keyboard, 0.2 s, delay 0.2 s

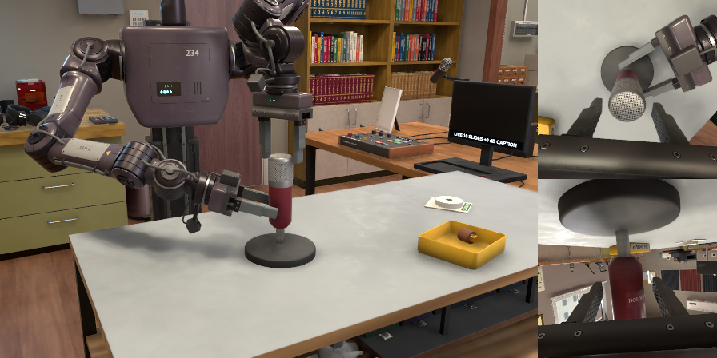R 5 312 935, 96 26 -2, 2 0 100, 66. L 25 206 938, 0 100 0, -79 0 61, 66. Base. Camera 1212, 0 26 96, 100 0 0

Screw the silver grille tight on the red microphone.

R> a26 r7 L> a1 r16
